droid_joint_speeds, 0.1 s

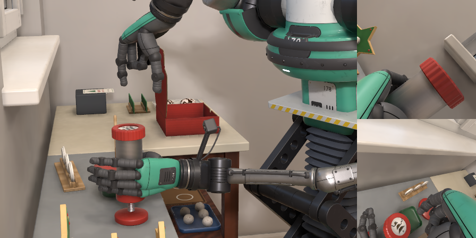R joints 118 11 -104 88 93 -115 149, 476 -45 284, -1 -1 -100, 20 -98 1, 52, tips 15 1 124, 15 92 126, 6 44 75, -10 40 66, -22 39 60. L joints 24 12 -63 87 91 42 17, 505 -120 124, 54 -83 10, -83 -55 -10, 96, tips 15 12 123, 21 -106 124, 4 -106 125, -13 -107 122, -28 -104 102. Torso joints 240. Camera 967 813 453, -54 -81 -24, -83 56 -1

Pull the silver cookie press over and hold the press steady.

[0.11, -0.22, -0.27, -0.32, 0.38, 0.12, 0.25, 0.46, 0.000, 0.000, 0.000, 0.000, 0.000, 0.000, 0.000, 0.000, 0.000, 0.000, 0.000, 0.000, 0.000, 0.000, 0.000, 0.00, 0.00, -0.01, -0.03, -0.03, 0.01, 0.04, 0.00, 0.000, 0.000, 0.000, 0.000, 0.000, 0.000, 0.000, 0.000, 0.000, 0.000, 0.000, 0.000, 0.000, 0.000, 0.000, 0.009]
